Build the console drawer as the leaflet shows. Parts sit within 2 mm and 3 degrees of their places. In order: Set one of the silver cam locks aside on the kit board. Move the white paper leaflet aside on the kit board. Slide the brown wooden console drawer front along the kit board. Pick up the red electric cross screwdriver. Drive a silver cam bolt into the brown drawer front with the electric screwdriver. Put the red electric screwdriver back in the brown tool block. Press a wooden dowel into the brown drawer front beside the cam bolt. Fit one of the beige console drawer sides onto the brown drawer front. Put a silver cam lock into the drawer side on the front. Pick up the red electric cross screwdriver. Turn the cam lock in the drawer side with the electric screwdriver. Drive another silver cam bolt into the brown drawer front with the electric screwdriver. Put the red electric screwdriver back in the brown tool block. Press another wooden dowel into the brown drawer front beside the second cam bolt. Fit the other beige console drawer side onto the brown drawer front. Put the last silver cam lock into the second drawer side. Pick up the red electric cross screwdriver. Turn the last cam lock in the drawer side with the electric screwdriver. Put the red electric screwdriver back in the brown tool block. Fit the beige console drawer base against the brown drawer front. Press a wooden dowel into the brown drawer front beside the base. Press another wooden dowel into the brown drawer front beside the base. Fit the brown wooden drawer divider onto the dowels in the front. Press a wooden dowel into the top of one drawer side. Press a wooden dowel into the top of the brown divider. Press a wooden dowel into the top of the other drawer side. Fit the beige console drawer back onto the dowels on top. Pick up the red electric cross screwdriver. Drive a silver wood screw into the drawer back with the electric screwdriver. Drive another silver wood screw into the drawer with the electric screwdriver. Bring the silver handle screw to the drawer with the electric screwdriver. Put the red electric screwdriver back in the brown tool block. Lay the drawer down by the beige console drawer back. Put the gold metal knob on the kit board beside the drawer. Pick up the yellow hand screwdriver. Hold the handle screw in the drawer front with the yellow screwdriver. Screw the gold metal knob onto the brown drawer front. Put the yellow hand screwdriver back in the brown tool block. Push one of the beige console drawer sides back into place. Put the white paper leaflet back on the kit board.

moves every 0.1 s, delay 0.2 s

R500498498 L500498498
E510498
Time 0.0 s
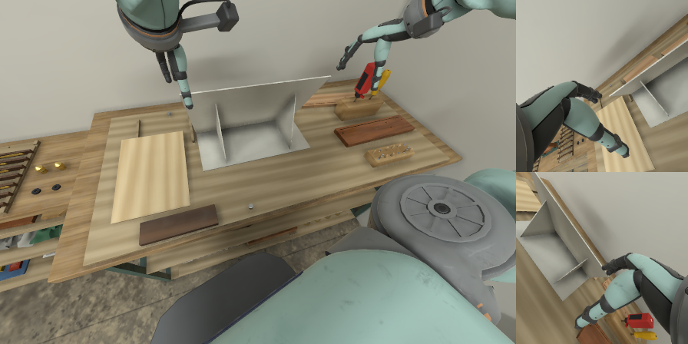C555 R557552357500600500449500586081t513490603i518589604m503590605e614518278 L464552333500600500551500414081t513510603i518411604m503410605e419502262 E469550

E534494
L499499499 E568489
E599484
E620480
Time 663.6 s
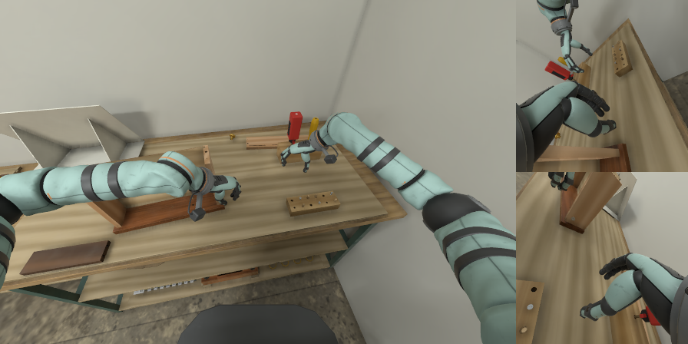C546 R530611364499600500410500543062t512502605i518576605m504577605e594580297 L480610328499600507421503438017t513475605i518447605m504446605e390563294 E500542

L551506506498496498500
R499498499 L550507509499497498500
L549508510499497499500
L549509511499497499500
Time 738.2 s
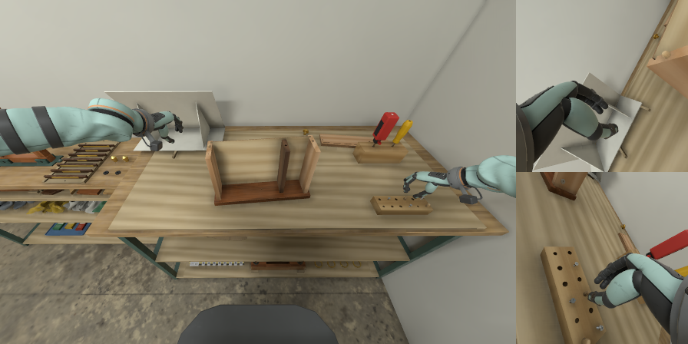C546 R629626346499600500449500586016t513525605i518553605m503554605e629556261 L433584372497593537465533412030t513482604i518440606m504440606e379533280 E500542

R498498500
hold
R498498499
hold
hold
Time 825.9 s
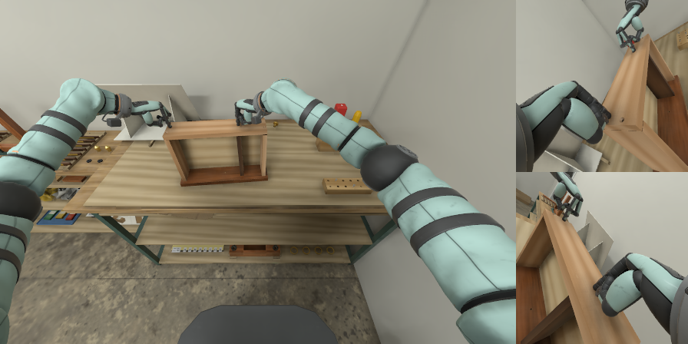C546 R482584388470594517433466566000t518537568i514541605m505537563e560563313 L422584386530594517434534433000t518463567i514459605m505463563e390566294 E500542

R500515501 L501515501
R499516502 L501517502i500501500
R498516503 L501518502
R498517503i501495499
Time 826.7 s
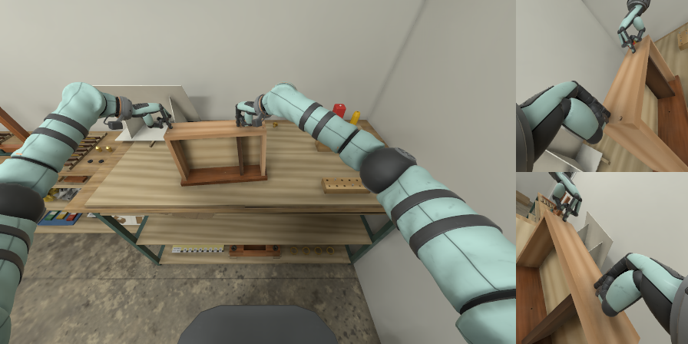C546 R482584390468593518434464566000t517537568i513546606m505537563e560564315 L422584387531593519435535433000t518463567i514457606m505463563e390568296 E500542

Ri502489496 Li501507498
Ri502488496 L502520505i501506498
Ri502490497
R497509505i502487496 Li501508497
R498498507i502488496
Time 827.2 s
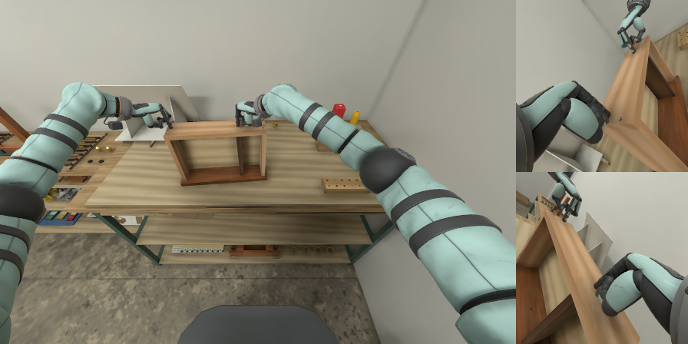C546 R482584390468593519434464566000t517537568i514545606m505537563e559564315 L422584387531593519435536433000t518463567i514456606m505463563e389568296 E500542

R511493510i502488496
R530492512498499499500i501492497 Li501507497
R541495513498499499500i500502501 Li501508497
R541499513498500498500i499504502
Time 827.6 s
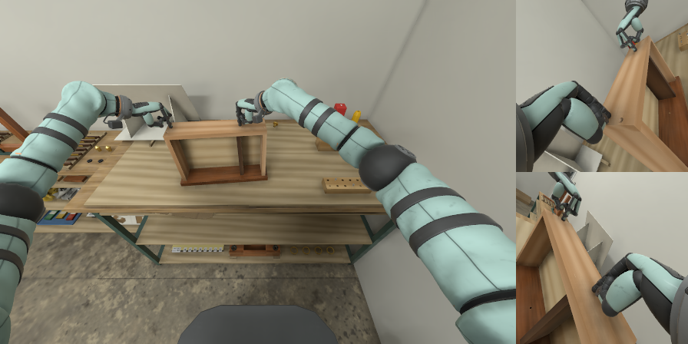C546 R486582391470594517433467566000t517537568i515535603m505537563e562562314 L422584386532593519435536433000t518463567i514459605m505463563e390568295 E500542

R530505510i499505502
R515512506i500502501
R505511503
Ri500501500
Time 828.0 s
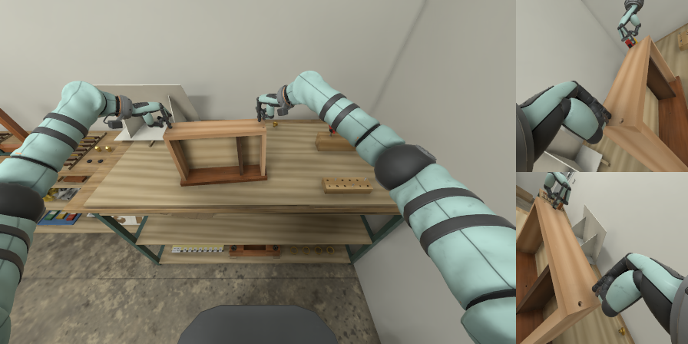C546 R500582394471595515432469567000t517537568i515538604m505537563e566562314 L422584386531593519435536433000t518463567i514460605m505463563e389567295 E500542

R499506503
L500520502
hold
R499508503i500498500
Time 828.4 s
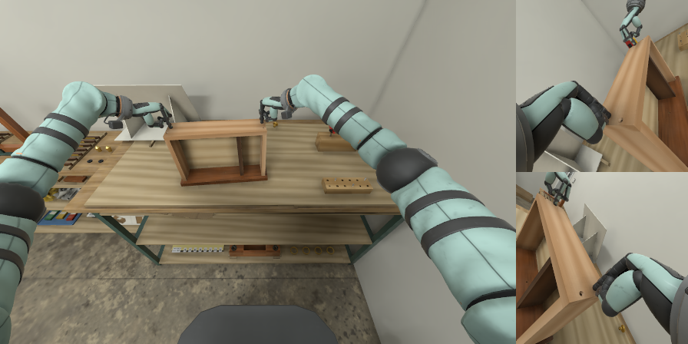C546 R502584395471595515432469566000t517537568i515541605m505537563e568564314 L422584387531593519435536433000t518463567i514459605m505463563e390568295 E500542

R500511503 Li502509497
R500514503i500497499
R499516504i500498499 Li502509497
R499517504 Li501510496
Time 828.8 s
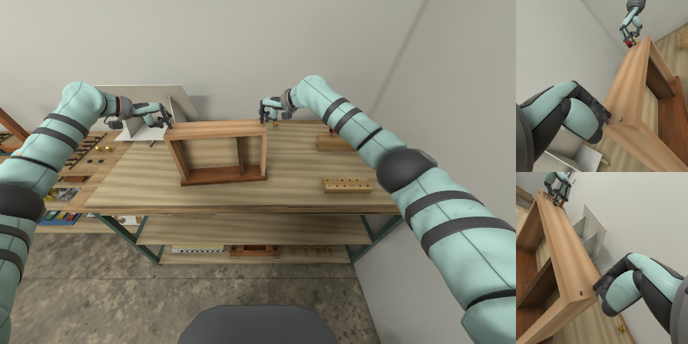C546 R502584395471594515432468566000t517537568i514542605m505537563e568564314 L422584387531593519435536433000t518463567i514458605m505463563e390568295 E500542

R499518504i500499500
Ri499500500
R499519505i500499500
Ri500496499 Li502512495
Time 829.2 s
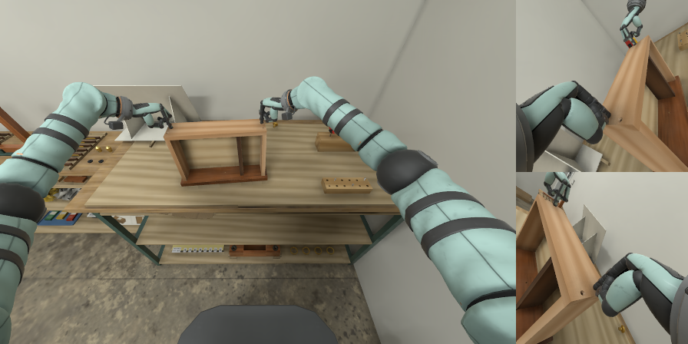C546 R502584395470594516433467566000t517537568i514543605m505537563e568565314 L422584387531593519435536433000t518463567i514457605m505463563e390568296 E500542

R498519506i501495498
R498520506i501494498 Li502513495
Ri501494498
Ri501495498 Li503514494
Ri501494498 Li502512495
Ri501494498 Li502512495
Li503514494
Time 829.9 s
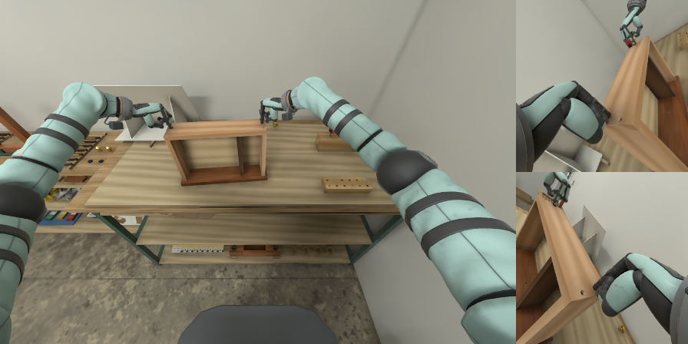C546 R502584395470594516433467566000t517537568i514542605m505537563e568565314 L422584387531593519435536433000t518463567i514458605m505463563e390568296 E500542

hold
R499510505 L499510505i503515494
R500497506 L498498506i503515493
R512490505497503498500i501494498 L498486504i503515493
R529487500496507497500i501496498 L501476499i502510495
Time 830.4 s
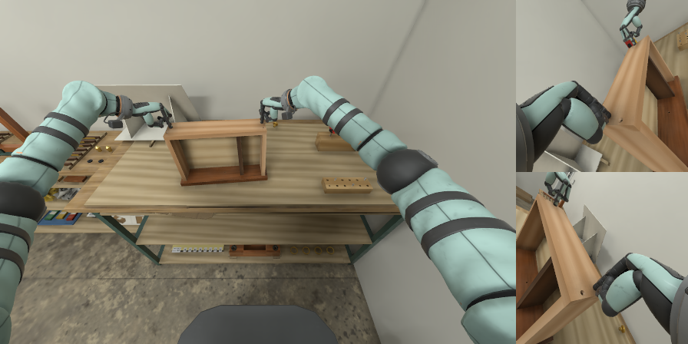C546 R502583394471595515432469567000t517537568i515539604m505537563e568563313 L422584386530594517434534433000t518463567i515465603m505463563e390566295 E500542

R543491493496510497500i500501500 L504477493i499496502
R550499491496512497500i499503501 Li499494503
R552506493496513496500 Lt500499500
R552510497495513496500 Li499495502
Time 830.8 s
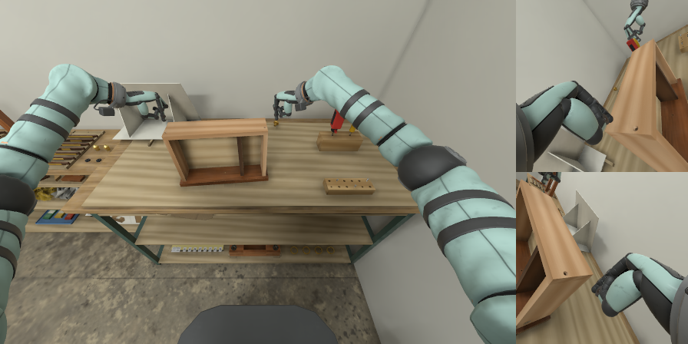C546 R519581393477597513441476577000t517537568i515537603m505537563e581561308 L423576385530594517434533433000t518463567i516466602m505463563e390562293 E500542

R550511500495513496500i500501501
R550511499495513496500 Li499497501
R550509497495513496500 Li500498501
R551508496495513496500
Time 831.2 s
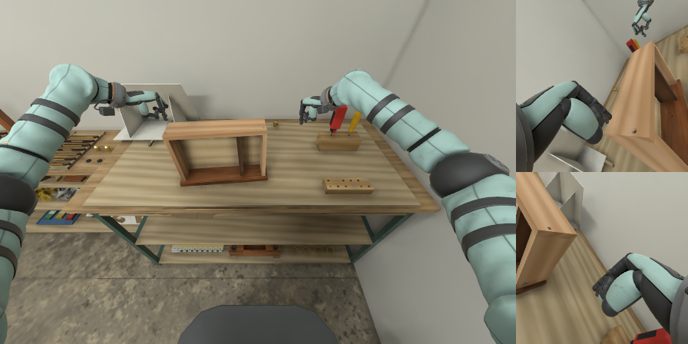C546 R539585392484598510455484588000t517537568i515540605m505537563e590561305 L423577385530594517434533433000t518463568i515462604m505463563e390563293 E500542

R551508496496512496500
R550509496496512496500e514495491
R550510497495513496500
R550509498495513496500
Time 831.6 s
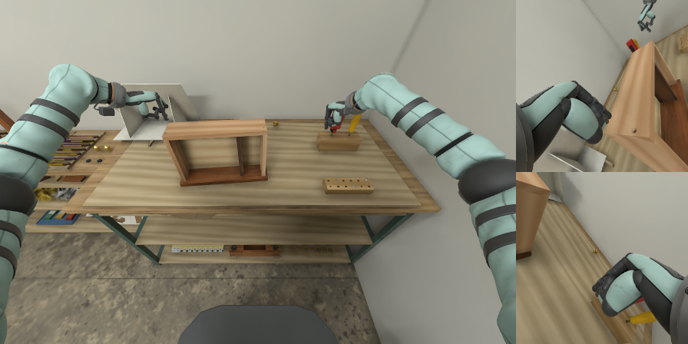C546 R564590391492600505474493596000t517537568i515539604m505537563e601559299 L422577385530594517434533433000t518463568i515460605m505463563e390563294 E500542

R548509498496513497500
R546507497496512497500
R537506497497509497500
R526504498498507497500
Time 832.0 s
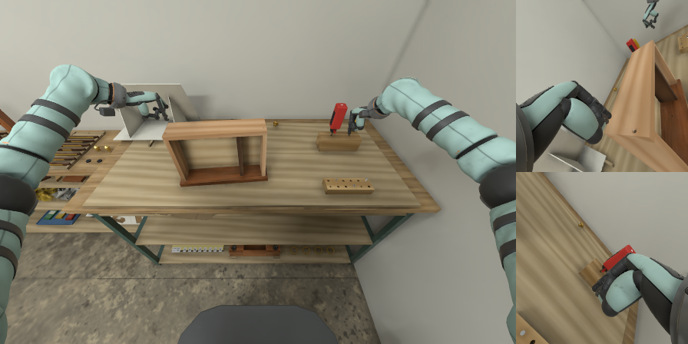C546 R583594391497600500491500600000t517537568i515539604m505537563e604558296 L422577385530594517434533433000t518463568i515460605m505463563e390563293 E500542

R514502498
R504499498499501499500
hold
R499499499
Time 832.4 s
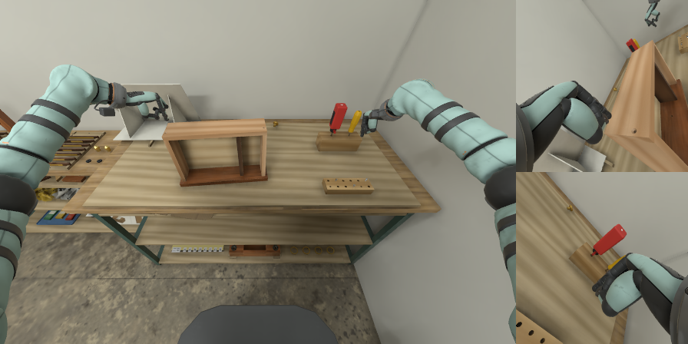C546 R593596390499600497499503600000t517537568i515539604m505537563e605558295 L422577385530594517434533433000t518463567i515460605m505463563e389563294 E500542

hold
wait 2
R498499499 L499499498
hold
hold
